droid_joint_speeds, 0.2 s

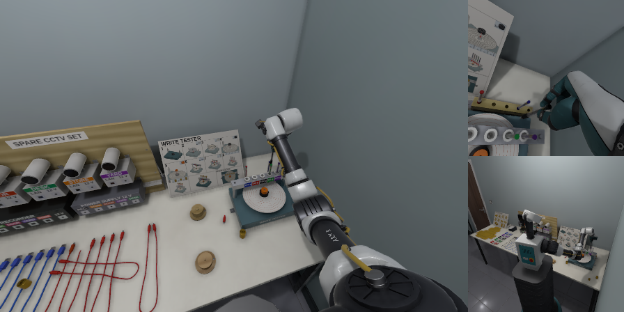R joints 39 33 84 15 -88 21, 562 -498 273, 0 -1 -100, 87 -49 1, 0, tips 15 36 124, 17 55 125, 6 45 63, -10 42 56, -22 42 51. Torso joints 421. Base. Camera 71 -45 736, 70 -35 -62, -45 -89 0

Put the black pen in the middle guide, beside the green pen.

[-0.09, -0.04, 0.73, 0.14, -0.56, -0.01, 1.00, 0.000, 0.000, 0.000, 0.000, 0.000, 0.000, 0.000, 0.000, 0.000, 0.000, 0.000, 0.000, 0.000, 0.000, 0.000, 0.000, 0.000, 0.000, 0.00]
